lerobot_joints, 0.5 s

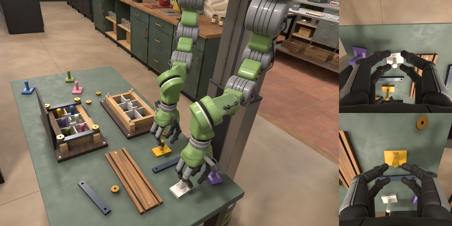R joints -45 -2 46 60 132 132 0, 394 118 82, 0 0 -100, -100 5 0, 27, tips 19 -22 146, 18 21 146, -18 21 146, -18 -21 146. L joints 22 -21 66 62 129 136 -76, 441 344 107, 0 0 -100, 100 -5 0, 20, tips 18 18 146, 18 -18 146, -18 -18 147, -18 18 146. Torso joints 829. Base. Camera 839 705 697, -51 -66 -55, -82 56 9
{"right_j1.pos": -45.2, "right_j2.pos": -1.6, "right_j3.pos": 46.5, "right_j4.pos": 59.6, "right_j5.pos": 131.8, "right_j6.pos": 131.7, "right_j7.pos": 0.0, "right_grip.pos": 22, "right_thumb_x.pos": 18.7, "right_thumb_y.pos": -22.0, "right_thumb_z.pos": 146.1, "right_index_x.pos": 18.4, "right_index_y.pos": 21.1, "right_index_z.pos": 145.9, "right_middle_x.pos": -18.4, "right_middle_y.pos": 21.2, "right_middle_z.pos": 145.9, "right_ring_x.pos": -18.4, "right_ring_y.pos": -21.1, "right_ring_z.pos": 145.8, "left_j1.pos": 22.2, "left_j2.pos": -20.7, "left_j3.pos": 66.0, "left_j4.pos": 61.7, "left_j5.pos": 129.1, "left_j6.pos": 136.1, "left_j7.pos": -76.4, "left_grip.pos": 16, "left_thumb_x.pos": 18.5, "left_thumb_y.pos": 18.0, "left_thumb_z.pos": 146.2, "left_index_x.pos": 18.4, "left_index_y.pos": -18.1, "left_index_z.pos": 146.1, "left_middle_x.pos": -18.4, "left_middle_y.pos": -17.6, "left_middle_z.pos": 146.9, "left_ring_x.pos": -18.4, "left_ring_y.pos": 17.9, "left_ring_z.pos": 146.4, "t1.pos": 828.8, "forward.pos": 0.0, "left.pos": 0.0, "turn_left.pos": 0.0}

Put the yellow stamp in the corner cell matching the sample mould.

{"right_j1.pos": -45.3, "right_j2.pos": -0.5, "right_j3.pos": 42.4, "right_j4.pos": 59.8, "right_j5.pos": 134.9, "right_j6.pos": 126.9, "right_j7.pos": 3.6, "right_grip.pos": 15, "right_thumb_x.pos": 18.7, "right_thumb_y.pos": -16.9, "right_thumb_z.pos": 146.8, "right_index_x.pos": 18.4, "right_index_y.pos": 15.9, "right_index_z.pos": 146.7, "right_middle_x.pos": -18.4, "right_middle_y.pos": 15.9, "right_middle_z.pos": 146.7, "right_ring_x.pos": -18.4, "right_ring_y.pos": -16.6, "right_ring_z.pos": 146.8, "left_j1.pos": 22.2, "left_j2.pos": -20.7, "left_j3.pos": 66.0, "left_j4.pos": 61.7, "left_j5.pos": 129.1, "left_j6.pos": 136.1, "left_j7.pos": -76.4, "left_grip.pos": 16, "left_thumb_x.pos": 18.5, "left_thumb_y.pos": 18.2, "left_thumb_z.pos": 146.0, "left_index_x.pos": 18.4, "left_index_y.pos": -18.2, "left_index_z.pos": 146.0, "left_middle_x.pos": -18.4, "left_middle_y.pos": -17.5, "left_middle_z.pos": 147.0, "left_ring_x.pos": -18.4, "left_ring_y.pos": 18.6, "left_ring_z.pos": 147.0, "t1.pos": 828.8, "forward.pos": -0.1, "left.pos": 0.1, "turn_left.pos": 0.0}
